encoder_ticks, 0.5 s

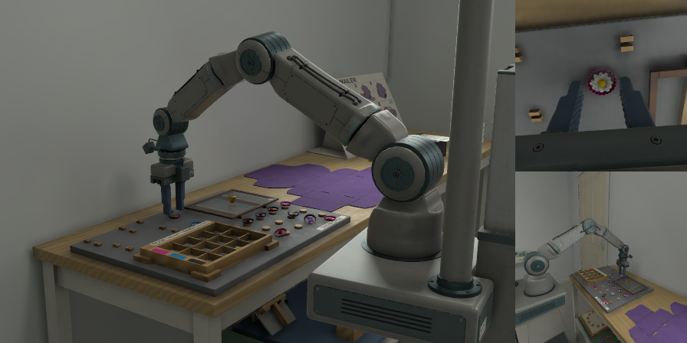R joints 3 54 -9 72 9 55 -7, 687 -96 845, 0 0 -100, -12 -99 0, 36. Torso joints 497. Base. Camera -314 1274 1374, 47 -85 -25, -87 -48 0
2086,2662,1942,2869,2150,2670,1966,36,497,0,0,2048

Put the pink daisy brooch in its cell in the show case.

2087,2676,1944,2869,2151,2656,1966,30,498,0,0,2048
